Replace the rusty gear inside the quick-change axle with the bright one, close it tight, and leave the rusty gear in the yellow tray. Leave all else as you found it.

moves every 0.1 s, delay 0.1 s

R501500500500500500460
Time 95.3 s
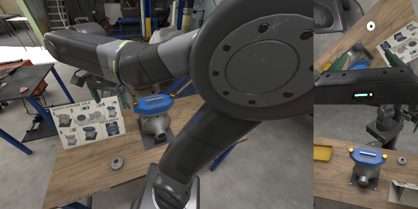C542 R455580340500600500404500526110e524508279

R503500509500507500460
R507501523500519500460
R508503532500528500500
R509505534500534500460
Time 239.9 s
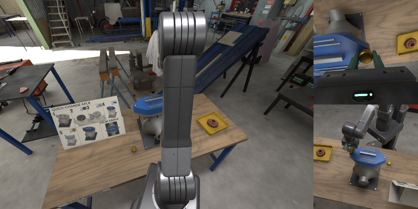C542 R526623407500600500596500527037e514517327

R500499499500500500510
R500499499500500500509
hold
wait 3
R500499498500492500500
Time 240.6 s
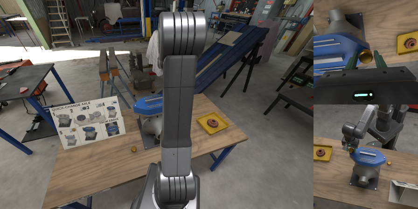C542 R526623407500600500596500527046e514517327

R500499498500470500500
R500499499500452501500
R500500499500446501500
R500500499500446500500
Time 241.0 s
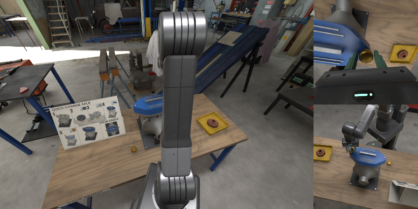C542 R526622407500600500571500570046e514517327

R500499499500446500500
R500499499500445500500
R500499499500445500500
R500499499500445500500
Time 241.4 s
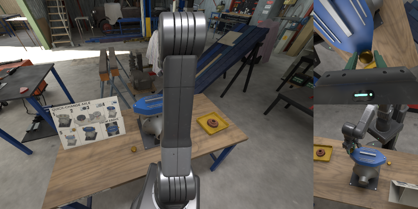C542 R526623406500600500496500600046e514517327

R500499499500445500500
R500499499500445500500
R500500499500445501500
R501500499500445501500
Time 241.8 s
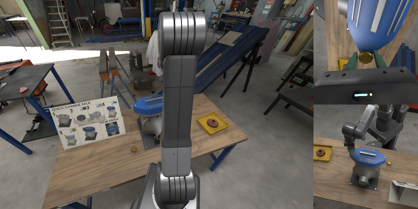C542 R526622407500600500424500565046e514517327

R501499499500446500500
R500499499500446500500
R499499498500445500500
R500499498501445500500
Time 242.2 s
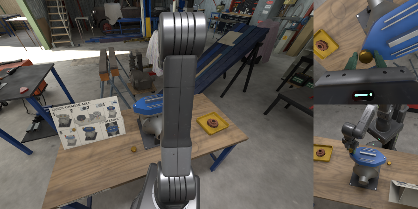C542 R526623407500600500401500488046e514517328

R500499499501445500500
R500499499500445500500
R500500499500445500500
R500500499500445500500
